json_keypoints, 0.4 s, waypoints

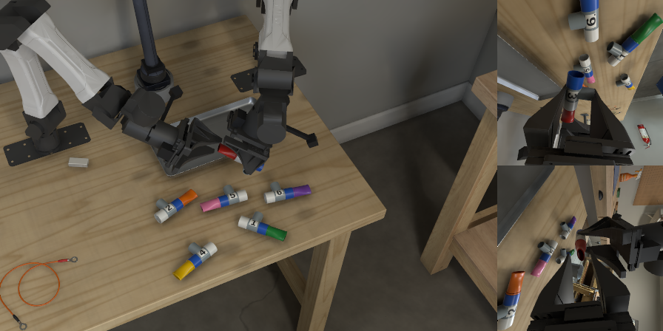R 331 17 942, 52 74 -42, 11 43 90, 34. L 392 81 911, -11 -43 -90, 85 -51 14, 45. Camera 1246 -395 2139, -54 30 -78, 44 90 4
{"right": {"points": [268.5, -72.3, 992.3, 327.9, 5.0, 917.2, 334.2, 28.3, 965.9]}, "left": {"points": [405.0, 133.0, 1018.3, 419.5, 64.9, 915.4, 364.3, 97.6, 906.3]}}

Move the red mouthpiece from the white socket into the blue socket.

{"right": {"points": [275.4, -63.4, 987.9, 334.1, 14.0, 912.4, 340.4, 37.3, 960.4]}, "left": {"points": [404.9, 133.1, 1018.3, 417.5, 66.1, 915.0, 366.3, 96.4, 906.6]}}
